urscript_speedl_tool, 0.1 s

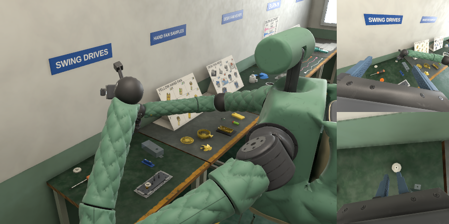R -241 941 1550, -33 93 18, 49 0 87, 21. L -181 432 1029, -29 39 87, 96 10 28, 110. Base. Camera 1022, 0 45 90, 100 0 0

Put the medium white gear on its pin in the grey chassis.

speedl(in_tool([0.000, 0.033, 0.093, 0.02, 0.03, 0.00]), a=5) # right
rq_move(206) # right
speedl(in_tool([0.000, 0.000, 0.000, 0.00, 0.00, 0.00]), a=5) # left
rq_move(0) # left
set_base([0.000, 0.000, 0.00])
